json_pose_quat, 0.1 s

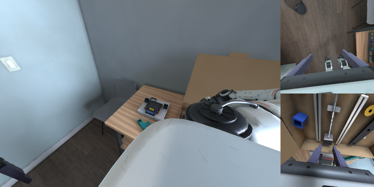R 49 -665 83, 58 1 -82, -1 100 0, 47. L 479 95 192, 0 0 -100, 0 -100 0, 128. Base. Head -60 34. Camera 114 -77 591, 41 -72 -57, -87 -50 0
{"right": {"position": [0.049, -0.665, 0.083], "rotation": [0.303, -0.006, 0.953, 0.004], "gripper": 0.047}, "left": {"position": [0.479, 0.095, 0.192], "rotation": [0.000, 1.000, 0.000, 0.000], "gripper": 0.128}, "base": [0.000, 0.000, 0.000], "head": [-1.051, 0.601]}

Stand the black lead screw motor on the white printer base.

{"right": {"position": [0.045, -0.665, 0.075], "rotation": [0.301, -0.007, 0.954, 0.003]}, "head": [-1.049, 0.601]}
